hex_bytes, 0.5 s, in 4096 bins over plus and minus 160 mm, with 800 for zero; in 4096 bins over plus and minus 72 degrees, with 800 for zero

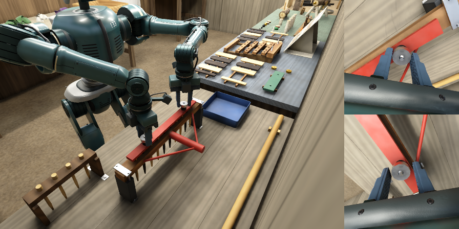R -94 505 526, 1 100 -1, 59 -1 -81, 41. L 44 504 723, 1 100 1, 99 -1 14, 33. Base. Camera 702, 0 61 79, 100 1 0

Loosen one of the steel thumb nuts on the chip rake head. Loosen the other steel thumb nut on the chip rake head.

8038028008087FC269FE08018017FE7FD7FB267FE5800800800
